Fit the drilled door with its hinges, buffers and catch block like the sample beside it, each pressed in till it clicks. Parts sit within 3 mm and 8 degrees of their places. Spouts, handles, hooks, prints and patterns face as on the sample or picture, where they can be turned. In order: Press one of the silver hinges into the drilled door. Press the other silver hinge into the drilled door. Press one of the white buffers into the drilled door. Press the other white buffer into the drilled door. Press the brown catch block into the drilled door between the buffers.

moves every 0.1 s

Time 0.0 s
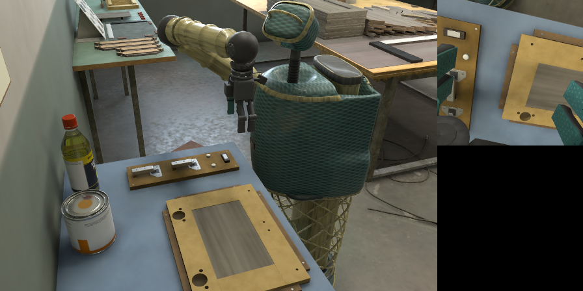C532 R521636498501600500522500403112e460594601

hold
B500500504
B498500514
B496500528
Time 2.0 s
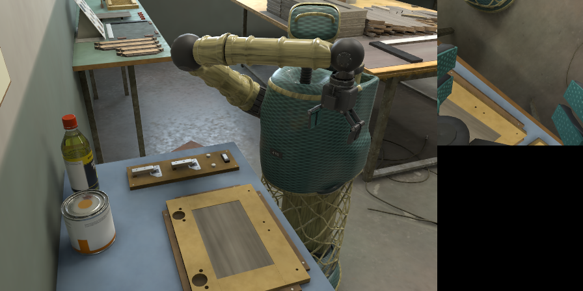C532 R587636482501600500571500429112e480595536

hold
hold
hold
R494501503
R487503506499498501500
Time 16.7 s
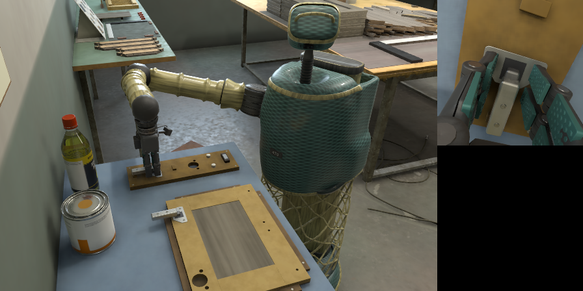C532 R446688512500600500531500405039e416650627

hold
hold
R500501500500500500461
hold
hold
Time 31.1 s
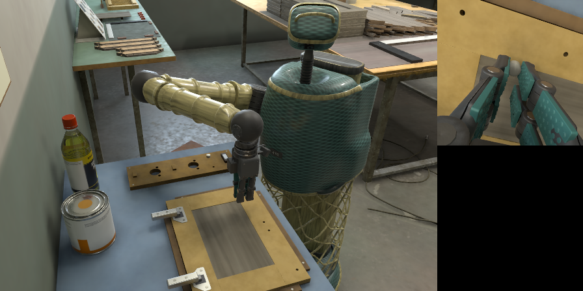C532 R524678461500600501531501405013e441629550

R523502451
R522502451
R522501452
R522501452
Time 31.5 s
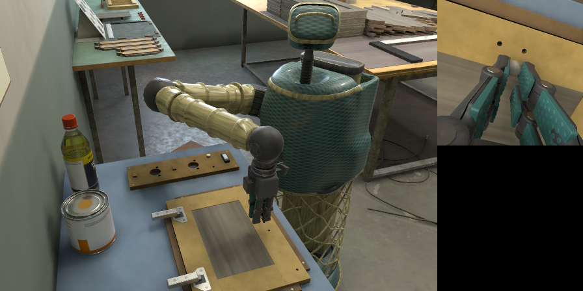C532 R534678439500600501531501405013e456629533

R522502452
R522502451
R522501452
R521501454
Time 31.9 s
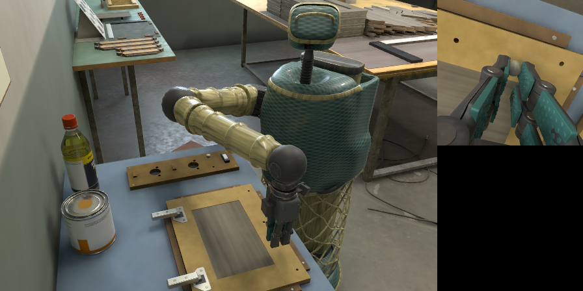C532 R544678418500600501531501405013e473631517

R518501461
R513501469
R508500481
R504500490
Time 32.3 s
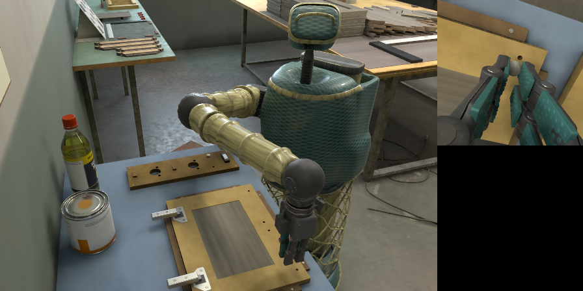C532 R549679407500600501531501405013e486633508

hold
hold
hold
hold
R502506498
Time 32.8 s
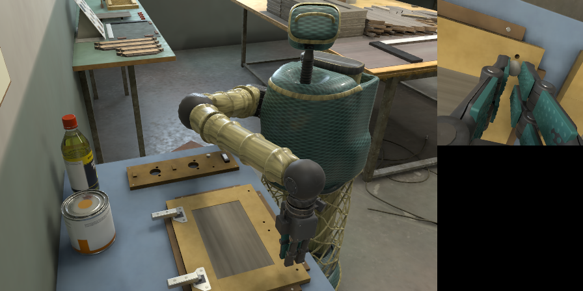C532 R549679406500600500531500405013e487633508

R504512497
R504516498
R502516499
R500514500
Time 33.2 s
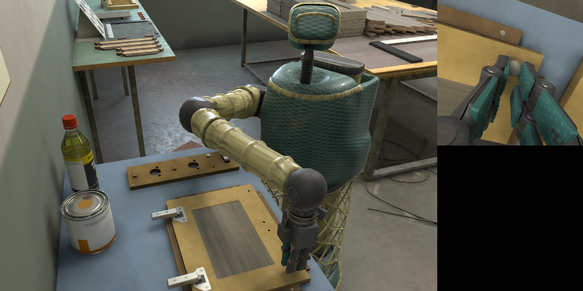C532 R551685405500600500531500405013e487636507

R500510500
R500505500
hold
hold
R500507500
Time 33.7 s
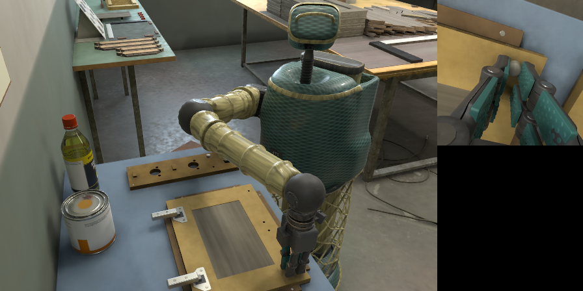C532 R550687405500600500531500405013e487637507

R501512500
R501516500
R501519500
hold
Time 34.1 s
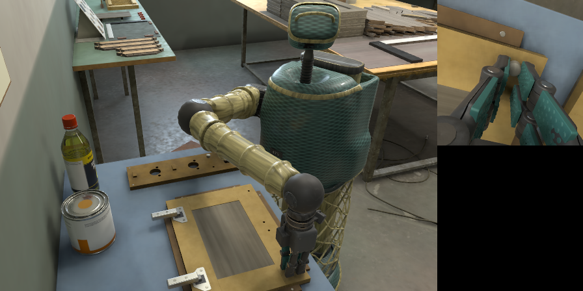C532 R550688405501600499530499405013e486638507

hold
R501512500
R501505500
R501501500
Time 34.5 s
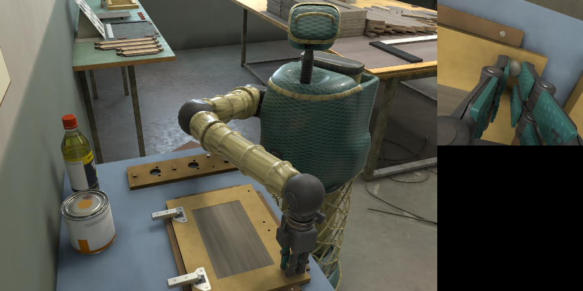C532 R550688405500600500530500405013e486637507

R501499500
hold
hold
R500499500500500500519
hold
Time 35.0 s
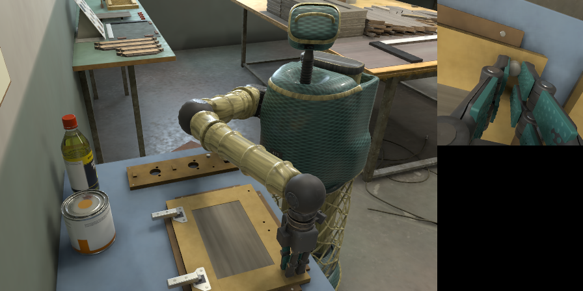C532 R550688405500600500531500405015e487637507

R500497500
R500493501
R498485505
R495478512
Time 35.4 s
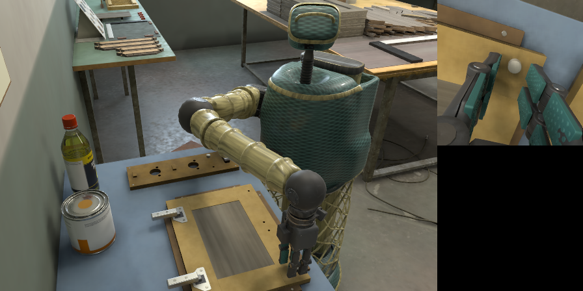C532 R550684406500600500531500405032e486635507

R487481527
R480489541
R477495549
R477498551e455499534
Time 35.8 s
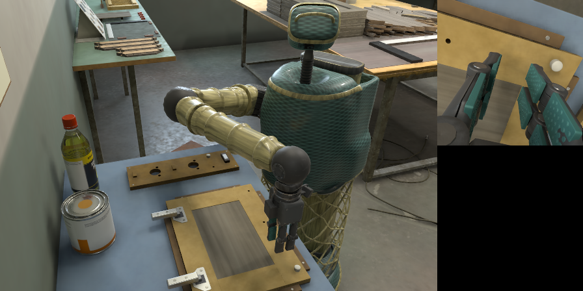C532 R543679422500600499531500405032e472630518

R478500550
R477501550
R477501550
R477500550
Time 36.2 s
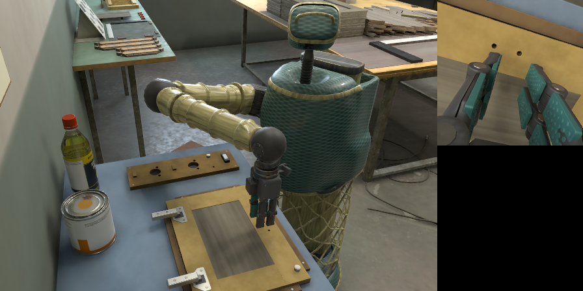C532 R533679444500600499531499405032e454630534

R477501550
R477501551
R477501551
R478500550e471505544
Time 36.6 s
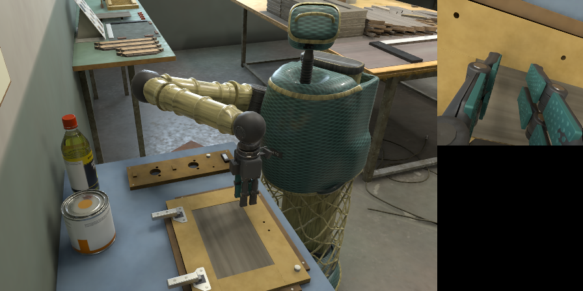C532 R523679466500600499531499405032e440629553

R478500550e473506545
R477501550e475505547
R477501550e477505549
R477501551e479506551
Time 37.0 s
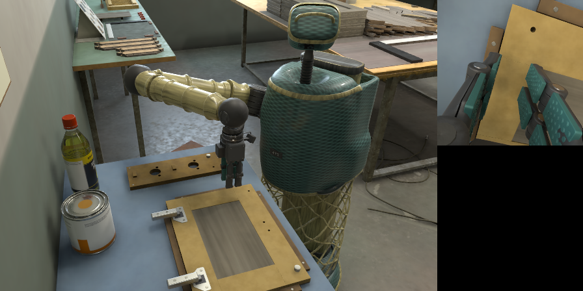C532 R513679487500600499531499405032e429631573

R477501551e481507552
R477501550e483507554
R477502550e485509556
R478503550e487510558
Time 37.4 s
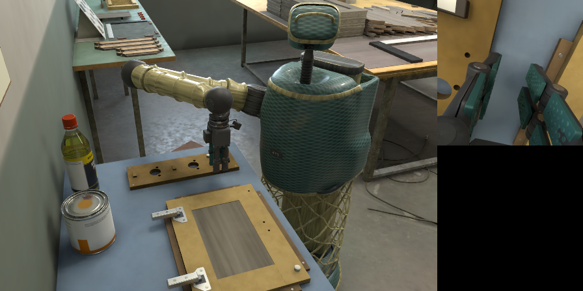C532 R503680509500600499531499405032e421635597

R478504551e490513559
R478506549
R481506541
R485505532
